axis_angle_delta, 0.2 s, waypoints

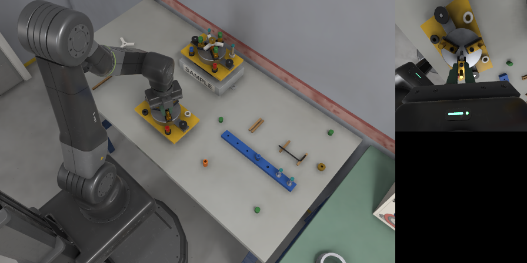R 401 57 112, 0 0 -100, 92 -39 0, 14. Base. Camera 34 -464 1068, 35 35 -87, 69 -72 -1

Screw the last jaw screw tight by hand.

position: 0.3 0.3 0.0; rotation: 0.00 0.00 1.00 19.5
base: 0.0 0.0 0.0
